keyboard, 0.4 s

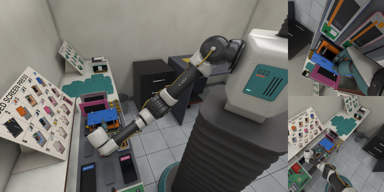R -230 622 564, -28 3 96, 2 100 -2, 0, tips 14 39 124, 24 52 125, 5 52 125, -10 43 56, -22 42 51. Base. Camera 702, 2 60 80, 100 -3 0

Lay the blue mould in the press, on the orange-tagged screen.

> f19 k10 l3 index 0 1 1
